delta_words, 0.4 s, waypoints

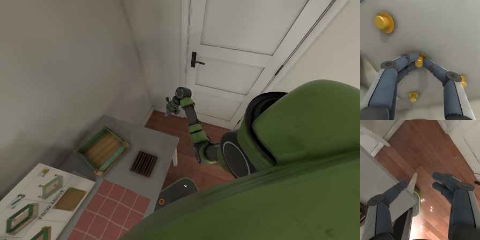R -61 725 515, -11 97 20, 82 -3 57, 50, tips 0 -34 146, 12 33 147, -12 33 147. L -792 834 -400, 5 100 4, -73 6 -68, 8, tips 0 14 145, 12 -10 147, -12 -12 146. Base. Camera 1657, 0 84 54, 100 0 0

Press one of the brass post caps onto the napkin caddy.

R right 0 tipaway 0 open 1t500500500i500500500m500500500 L right 4 up 118 away 14 tipaway 0 close 8t500488496i500509497m500508497 B500500500
